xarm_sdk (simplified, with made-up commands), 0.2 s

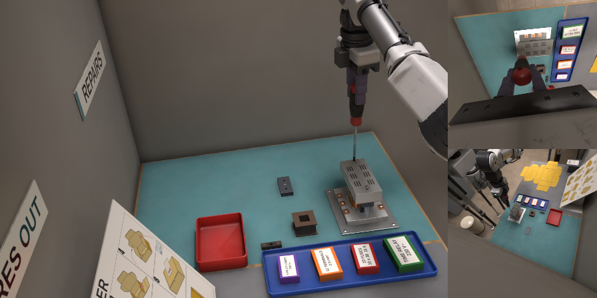R 563 -131 280, 0 0 -100, -14 99 0, 31. Base. Camera 846 821 785, 2 -85 -53, -99 6 -13
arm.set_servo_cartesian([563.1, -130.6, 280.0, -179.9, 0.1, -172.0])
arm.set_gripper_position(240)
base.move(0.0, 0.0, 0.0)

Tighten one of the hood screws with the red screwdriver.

arm.set_servo_cartesian([564.0, -129.7, 274.0, -179.4, 0.0, -204.6])
arm.set_gripper_position(169)
base.move(-0.1, 0.0, 0.0)
